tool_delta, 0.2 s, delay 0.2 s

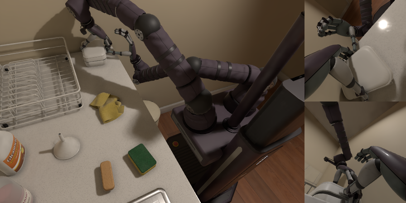R -160 560 888, -92 -37 -9, 36 -92 17, 103, tips 13 -15 140, 21 103 141, 4 103 140, -12 103 136, -28 106 121. L -261 607 883, -30 95 7, -89 -26 -36, 114, tips 12 28 135, 21 -106 140, 4 -105 140, -12 -102 136, -28 -102 121. Camera 1570, 7 75 66, 100 -9 0

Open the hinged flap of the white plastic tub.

R499491487500500500503t502497500m500500500r500500500l500500500 L501496504503500500490t500487505i500508501m501508501r500501500l500500500
